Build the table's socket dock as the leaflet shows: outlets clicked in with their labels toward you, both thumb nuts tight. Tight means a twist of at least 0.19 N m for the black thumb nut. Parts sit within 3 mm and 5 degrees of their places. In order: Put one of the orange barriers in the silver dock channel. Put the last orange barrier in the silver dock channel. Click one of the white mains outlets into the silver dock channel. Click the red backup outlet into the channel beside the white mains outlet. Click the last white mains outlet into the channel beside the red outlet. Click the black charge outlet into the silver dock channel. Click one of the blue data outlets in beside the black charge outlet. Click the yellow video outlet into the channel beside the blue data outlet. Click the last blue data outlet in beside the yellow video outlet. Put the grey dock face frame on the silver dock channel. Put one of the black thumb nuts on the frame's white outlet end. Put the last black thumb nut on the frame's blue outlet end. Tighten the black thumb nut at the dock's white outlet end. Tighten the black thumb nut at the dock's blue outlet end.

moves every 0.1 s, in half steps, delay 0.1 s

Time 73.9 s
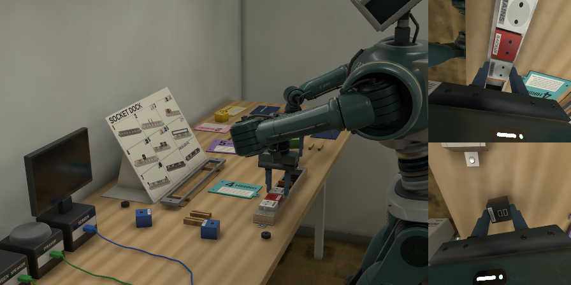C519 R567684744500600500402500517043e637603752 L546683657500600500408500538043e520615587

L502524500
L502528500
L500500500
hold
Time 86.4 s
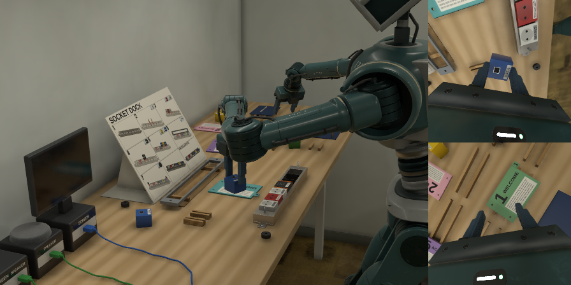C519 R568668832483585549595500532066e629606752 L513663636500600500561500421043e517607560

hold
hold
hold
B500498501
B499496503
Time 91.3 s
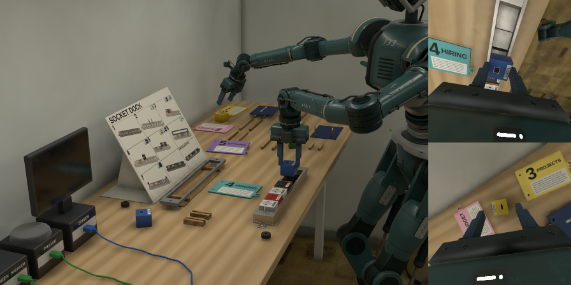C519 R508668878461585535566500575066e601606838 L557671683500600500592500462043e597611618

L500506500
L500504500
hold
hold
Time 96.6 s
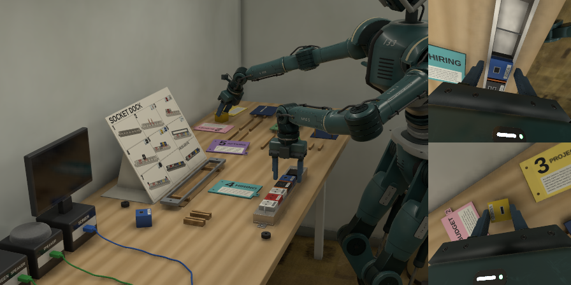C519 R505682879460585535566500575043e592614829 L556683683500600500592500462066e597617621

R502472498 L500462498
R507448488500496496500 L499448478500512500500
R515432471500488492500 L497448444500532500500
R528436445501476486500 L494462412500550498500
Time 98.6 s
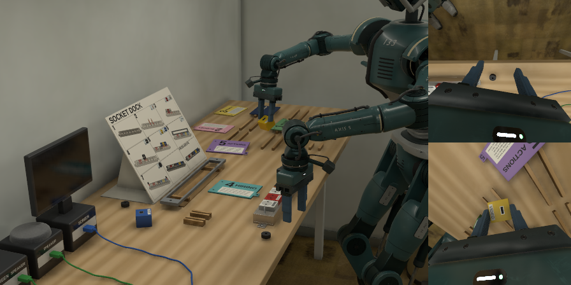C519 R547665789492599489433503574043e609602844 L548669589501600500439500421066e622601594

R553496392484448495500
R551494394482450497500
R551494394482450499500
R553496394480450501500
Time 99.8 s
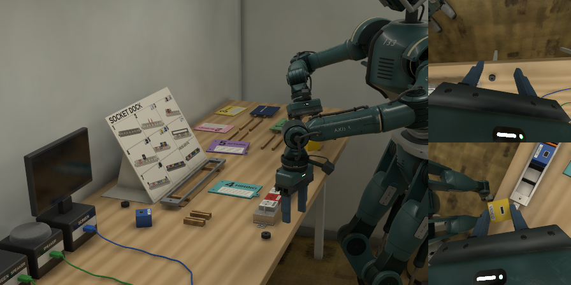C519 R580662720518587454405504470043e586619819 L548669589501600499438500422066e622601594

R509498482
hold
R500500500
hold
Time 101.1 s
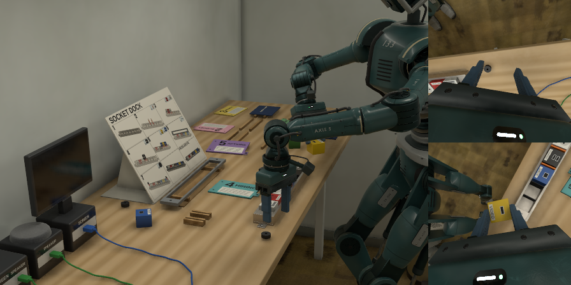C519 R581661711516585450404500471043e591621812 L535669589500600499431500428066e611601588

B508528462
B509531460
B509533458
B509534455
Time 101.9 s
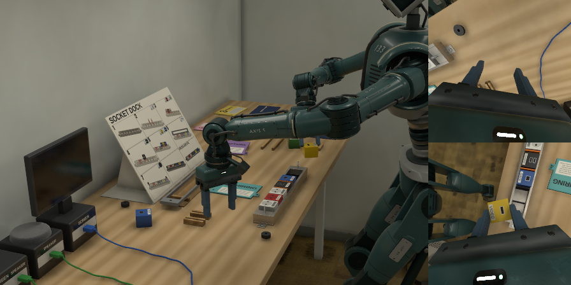C519 R575661704502585447400500497043e610621799 L498669598500600499414500448066e572601577

B511537451
B510537452
B510536453
B510535454
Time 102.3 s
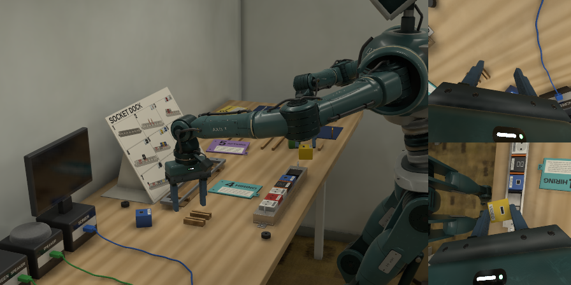C519 R570661700494585448401500512043e620621789 L479669607500600499408500462066e549601575

B510534455
B509533458
B508530461
B507528464
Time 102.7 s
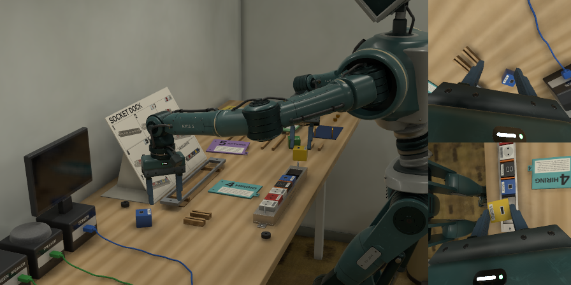C519 R566661697487585449403500525043e627621779 L462669618500600499403500475066e527601577

B507525467
B506522470
B505520474
B504517479
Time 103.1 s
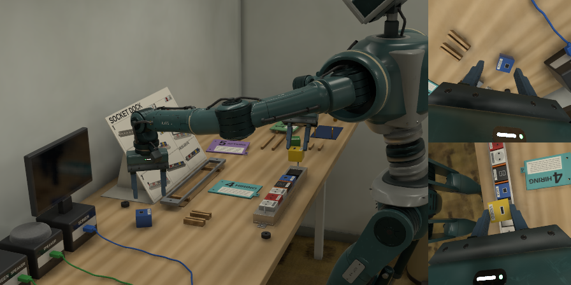C519 R562661696482585451406500535043e631621770 L452669627500600499401500484066e511601580

B503513484
B502509488
B501506492
hold
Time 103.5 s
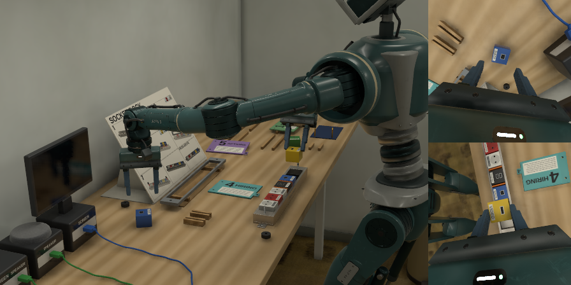C519 R561661695480585451408500539043e633621766 L447669631500600499401500489066e503601582

hold
hold
hold
hold
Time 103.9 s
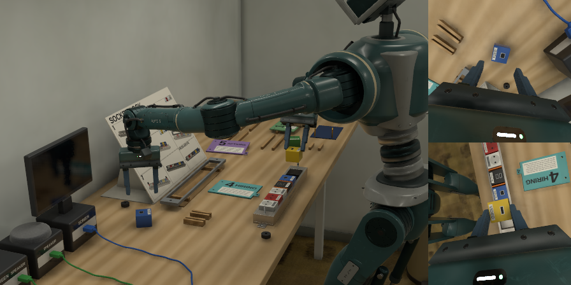C519 R561661695480585451408500539043e634621765 L447669632500600499401500489066e503601582

R498526498
R496550496
R498542496
R500520500500500502500
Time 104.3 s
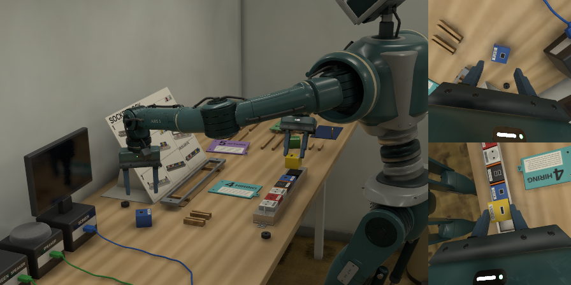C519 R560668695480585451408501539043e634623764 L447669632500600499401500489066e503601582

R500510500
R500508500
hold
R500502502
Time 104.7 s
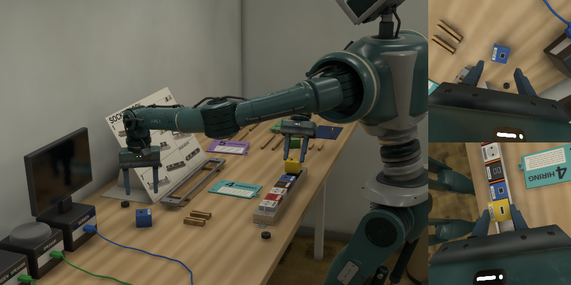C519 R560671695479585451408500539043e635625763 L447669632500600499401500489066e503601582

hold
R500500500
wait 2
R494502494 L500516496
R488506489500498498500 L500532494
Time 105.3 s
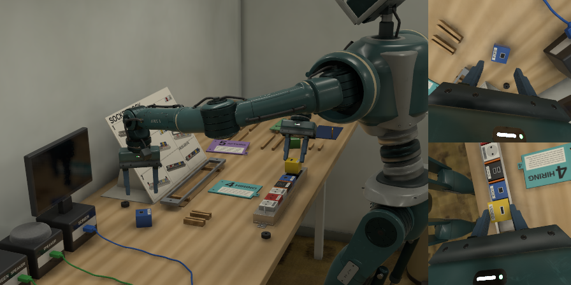C519 R560671695479585451408500539043e635625763 L447669632500600499401500489066e503601582

R490510494 L500540490
R496510498 L502542490502498500500
R500512500 L502544492
R500512500 L500544492
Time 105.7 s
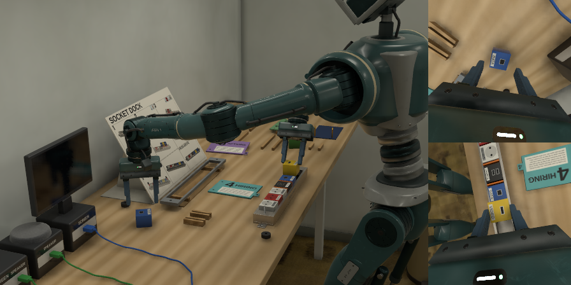C519 R558673693480585451408501538043e632626762 L447677630500600500401500489066e503604582

R500512500 L500534496
R502510500 L500520500
R502508500 L500510500
R500506500
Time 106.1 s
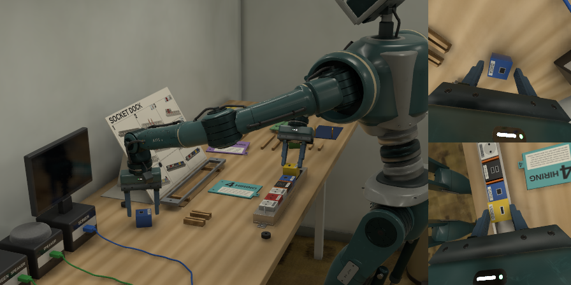C519 R559675693480585451408501538043e632627762 L447684629500600500401500488066e504607583

hold
hold
hold
R500502500 L500500500500500500460
R500508500 L500500500500500500460
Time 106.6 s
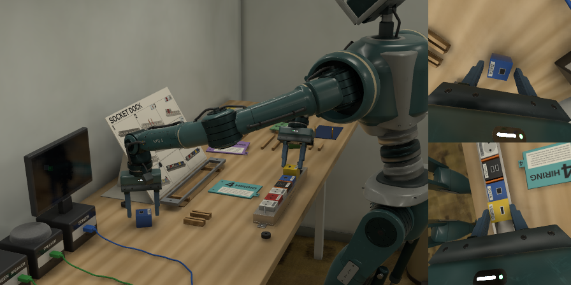C519 R559676693480585451408501538043e633627762 L447685629500600500401500488066e504607583

R500510500 L500500500500500500460
R500510500
R500512500
R500514500 L500500502500500500460
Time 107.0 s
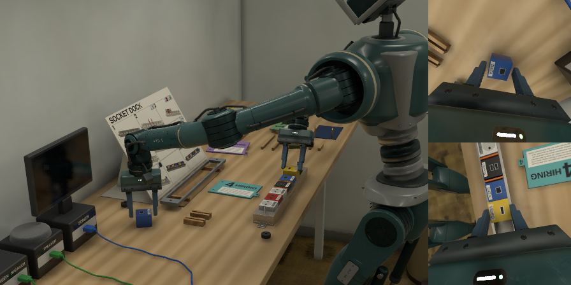C519 R558678693480585451408500538043e633628761 L447685629500600500401500488052e504607583

R500516500 L500500502500500500460
R500516500 L500500500500500500490
R500516500 L500500500500500500490
R500520500502500500500 L500500500500500500490
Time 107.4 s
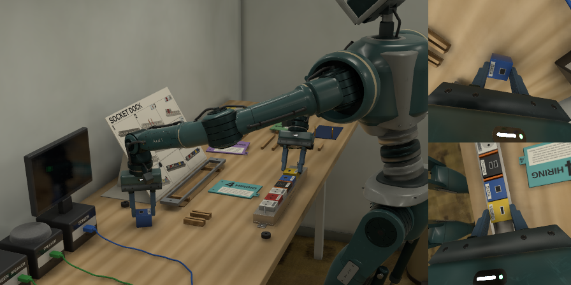C519 R559680693480585451408500538043e633629761 L447685629500600500401500488043e504607584

R500522500
R500520500
R500522500500500500500
R500526500
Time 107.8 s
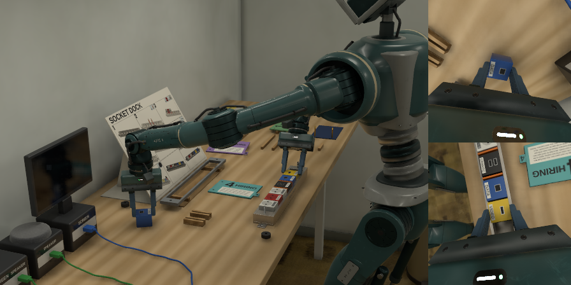C519 R559681693480585451407499538043e633629761 L448685629500600500401500488043e504607583

R498500500
hold
hold
hold
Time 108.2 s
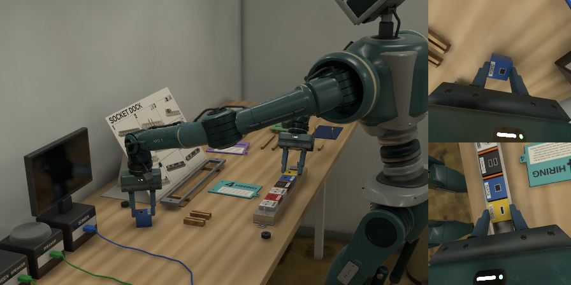C519 R559681693480585451407500538043e633629761 L447685629500600500401500488043e504607583

hold
hold
R500500500
R500498500
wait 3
R500498500500500500514
R500498500500500500512
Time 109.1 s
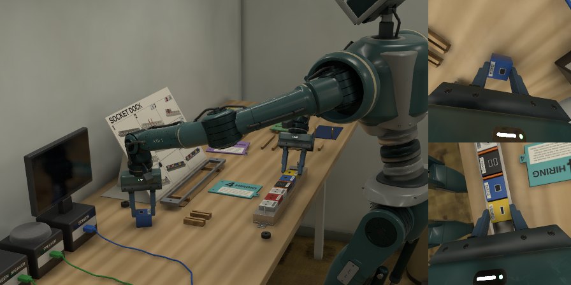C519 R559681693480585451407500538043e633629761 L447685629500600500401500488043e504607583

hold
hold
R500486502 L500490500
R500462504 L502470500
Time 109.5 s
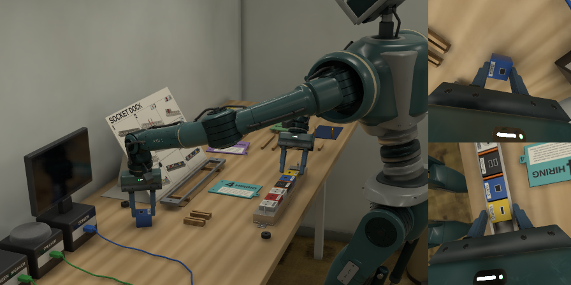C519 R559681693480585451407500538055e633629761 L447685629500600500401500488043e504607583

R505448524504504496500 L510446506500502500500
R513452559511512488500 L527426517
R518466593517518483500 L551428534500506500500
R521486613521522481500 L576452551500510500500
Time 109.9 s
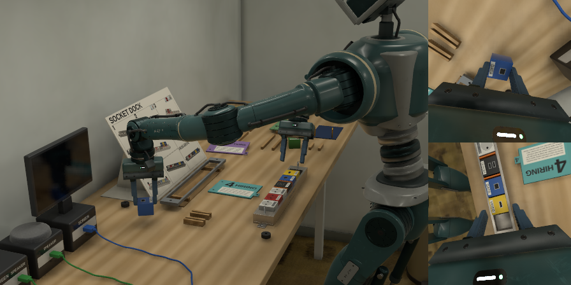C519 R560671700481588455409502542055e635623764 L450674631500600500401500489043e504603579

R522498623523524479500 L591476562500512498500
R524500625523524481500 L597492568500512498500e498496504
R524500625523526483500 L599500569500512498500e493498516
R524500625525526483500 L599500569500514498500
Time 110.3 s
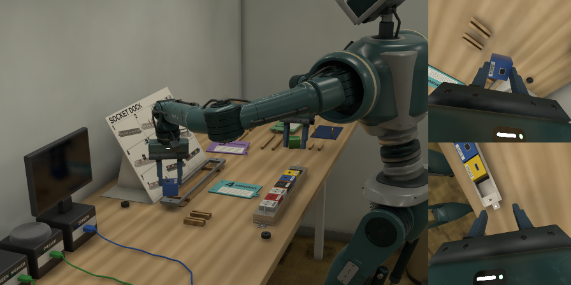C519 R565669726488596473419507558055e642615768 L469667643499600500400499497043e505601577

R523498621525524485500 L599500569500514498500
R521498613523524487500 L599500569500512500500
R520498597521522489500 L599500569500512500500
R517500577516516491500 L599500569500512498500
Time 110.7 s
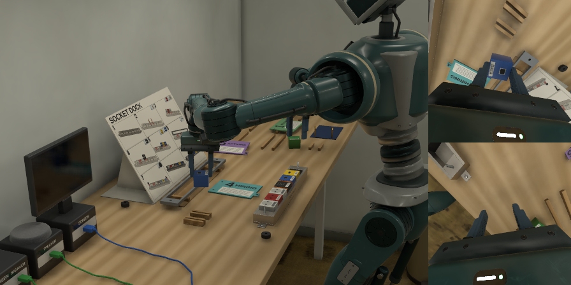C519 R571669753496600491433504574055e648610770 L491666658499600500400499507043e503603583

R510500552512510495500 L599500569500512498500e489512570
R503500522 L599500569500514500500e491510576
R500500504 L597498568500514500500e494510584
L597500566500512498500
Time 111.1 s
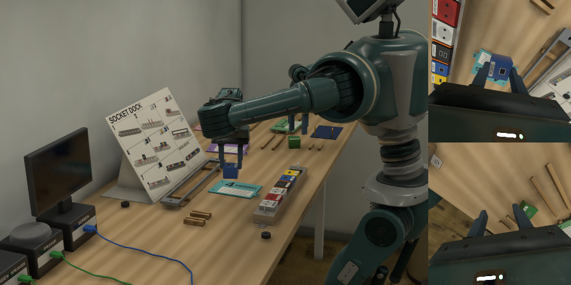C519 R574668764500600500439501580055e649608770 L514666673500600500401500517043e501606598

L599500567500512498500
L599500569500514500500
L599498569500512500500
L599498569502512500500
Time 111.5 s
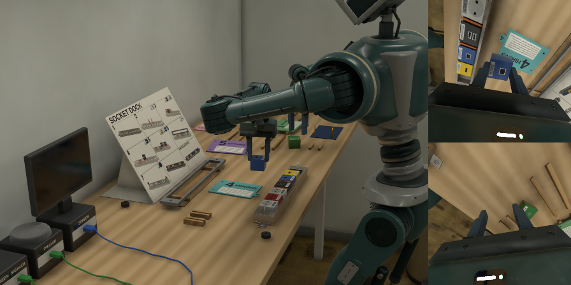C519 R574668764500600500439500579055e649608770 L536666687500600499404500527043e503609619

L593500564502512500500
L583500558500512500500
L564506545500508498500e535504564
L541516528502506498500e524504537
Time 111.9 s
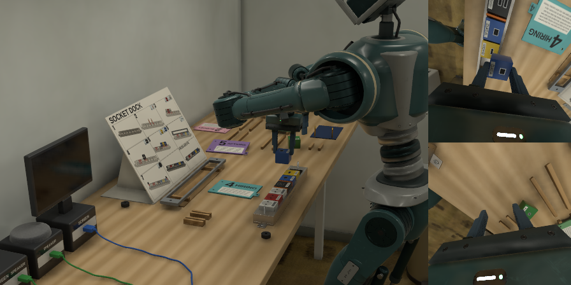C519 R574668764500600500439500579055e649608771 L557666701500600500407500536043e511612641

L519522515
L508522504
L502516500500500500500
L500508500
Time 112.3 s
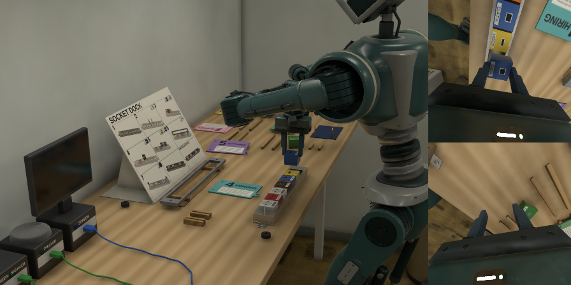C519 R574668764500600500439500579055e649608770 L563670705500600500408500538043e515614646

hold
hold
L498500500
hold
L500500500
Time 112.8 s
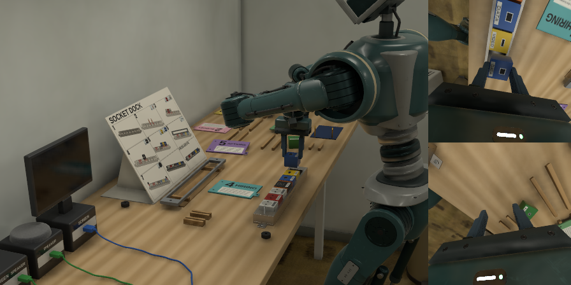C519 R574668764500600500439500579055e649608770 L563671705500600500408500538043e515614646

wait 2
L510504498
L516506497
L512510497
L504516498500500498500
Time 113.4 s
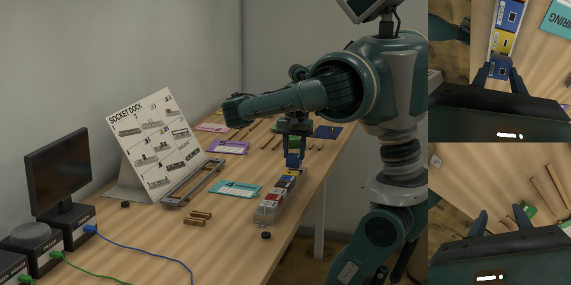C519 R574668764500600500439500579055e649608770 L565672704500600500408500538043e516615646

L500518498
L498516500
L500512500
L500510500
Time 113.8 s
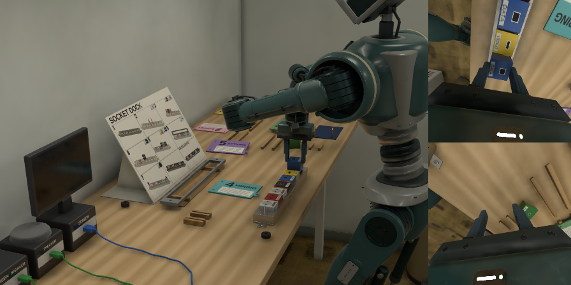C519 R574668764500600500439500579055e649608770 L565676704501600500408501538043e516617646

L500508500
L500506500
hold
hold
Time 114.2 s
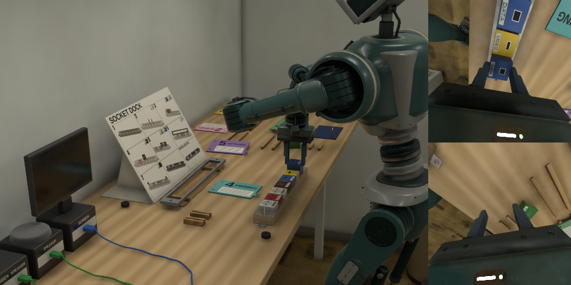C519 R574668764500600500439500579055e649608770 L565677704501600500408501538043e517618645

L500500500
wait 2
L500504500
L500510500
L500512500
L500510500
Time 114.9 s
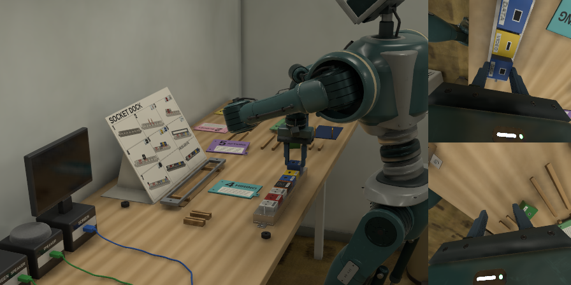C519 R574668764500600500439500579055e649608770 L565679704501600500408501538043e517619645

L500512500
L500516500
L500514500
L500514500
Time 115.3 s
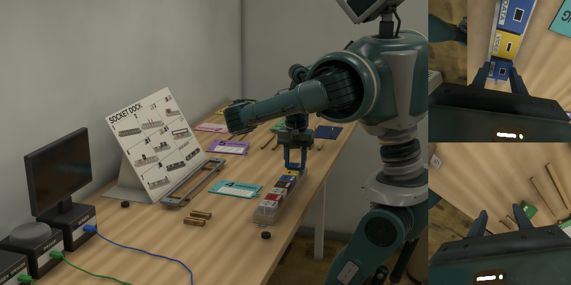C519 R574668764500600500439500579055e649608770 L565681704501600500408501538043e517620645

L500518500
L500520500
L500522500
L500520500502500500500
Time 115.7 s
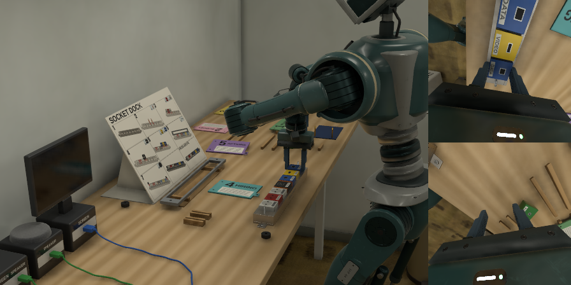C519 R574668764500600500439500579055e649608770 L565682704501600500408501538043e518620645

L500522500
L500528500
L500500502500500500500
L500500500
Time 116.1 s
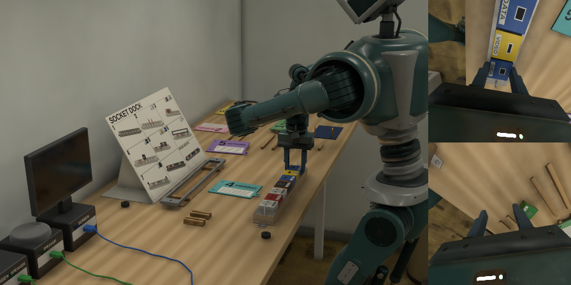C519 R574668764500600500439500579055e649608770 L565683704500600501408500538043e518621645

hold
hold
hold
hold
hold
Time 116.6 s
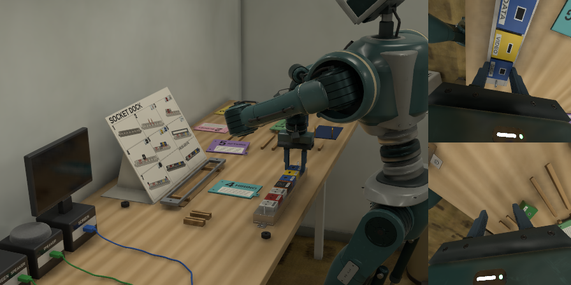C519 R574668764500600500439500579055e649608770 L565683704500600500408500538043e518621645

L500498500
hold
hold
hold
L500498500500500500528
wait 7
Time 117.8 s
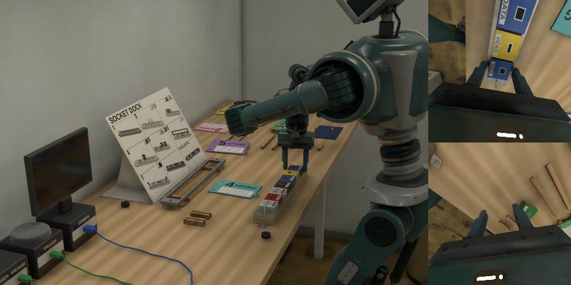C519 R574668764500600500439500579055e649608770 L565682704500600501408500538060e518620645

hold
hold
L500486500
L498464500
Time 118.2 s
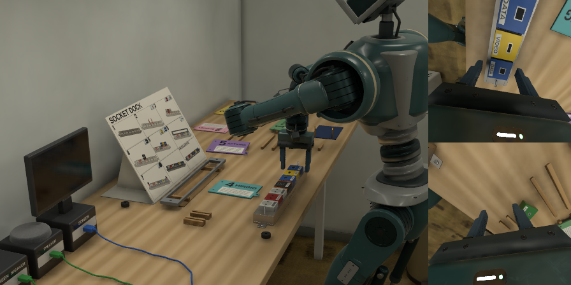C519 R574668764500600500439500579055e649608770 L565682704500600500408500538071e518620645

L480450499
L450448496
L420462492
L398484489
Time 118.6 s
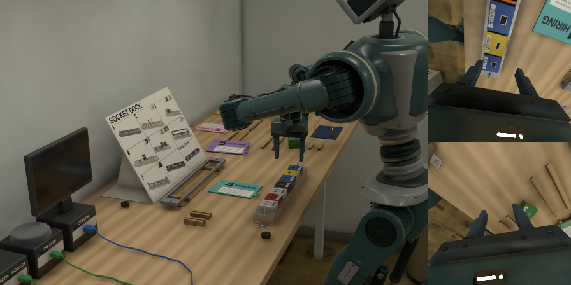C519 R574668764500600500439500579055e649608770 L558672704500600501408500538071e514616643

L390498489
L388500489
L388500489
L388500489500500500500e482482461
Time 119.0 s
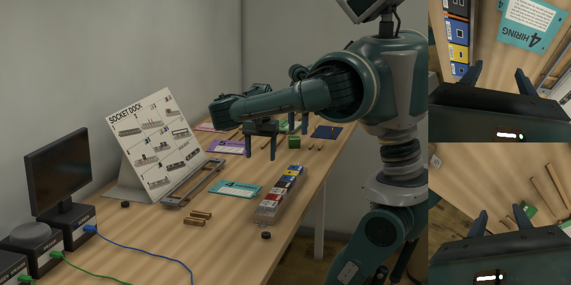C519 R574668764500600500439500579055e649608770 L533671702500600500408500538071e507612632

L388500489e485482469
L388500489e489486475
L390500489e493490484
L388500491e496490492
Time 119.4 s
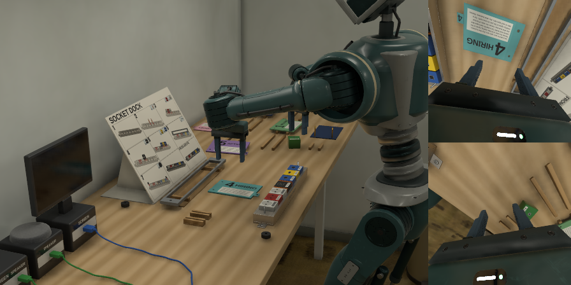C519 R574668764500600500439500579055e649608770 L509671700501600500408501538071e504608625

L394504491e498490502
L406510490e500494508
L432518493e504506510
L462528498e505510514
